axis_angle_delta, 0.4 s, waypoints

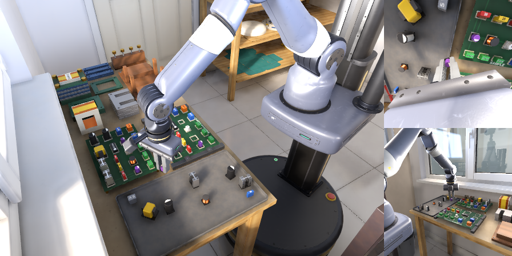R 567 -117 57, 1 0 -100, 28 -96 1, 12. Base. Camera 832 337 655, -48 -58 -66, -76 65 -2

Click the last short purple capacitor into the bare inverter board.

position: -5.8 -4.7 1.2; rotation: 0.00 0.00 -1.00 35.5; gripper: 0.0
base: 0.0 0.0 0.0
